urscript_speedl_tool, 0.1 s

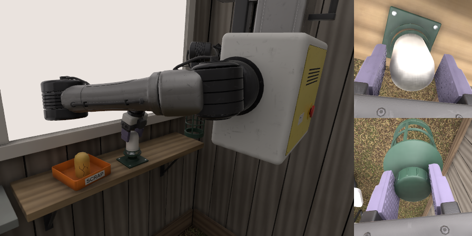R 84 174 813, 0 100 0, 40 0 91, 39. L -168 346 872, -18 97 16, 59 -2 81, 62. Base. Camera 464, 2 29 96, 100 -6 0

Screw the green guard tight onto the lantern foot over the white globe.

speedl(in_tool([0.022, -0.007, -0.002, 0.00, 0.00, 0.00]), a=5) # right
rq_move(177) # right
speedl(in_tool([0.051, -0.067, -0.200, 0.01, -0.11, 0.00]), a=5) # left
rq_move(88) # left
set_base([0.000, 0.000, 0.00])
